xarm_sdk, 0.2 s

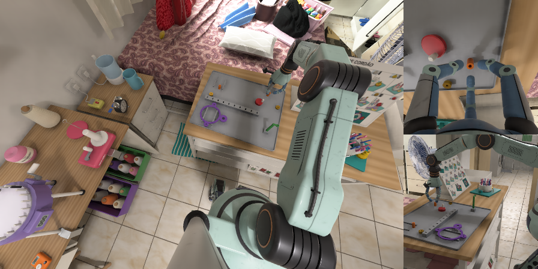R 652 -34 50, -1 1 -100, 77 -63 -1, 32, tips 0 -24 146, 20 12 147, -21 12 147. Base. Camera 26 225 704, 35 10 -93, 26 -96 0
arm.set_servo_cartesian([652.3, -33.5, 50.2, -179.5, -0.2, 50.7])
arm.set_gripper_position(189)
arm.move_thumb(0.0, -23.9, 146.3)
arm.move_index(20.5, 11.7, 146.5)
arm.move_middle(-20.8, 11.9, 146.7)
base.move(0.0, 0.0, 0.0)

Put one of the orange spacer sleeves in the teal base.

arm.set_servo_cartesian([651.3, -33.8, 34.1, -179.5, -0.2, 50.7])
arm.set_gripper_position(187)
arm.move_index(20.6, 11.7, 146.5)
arm.move_middle(-21.0, 11.8, 146.6)
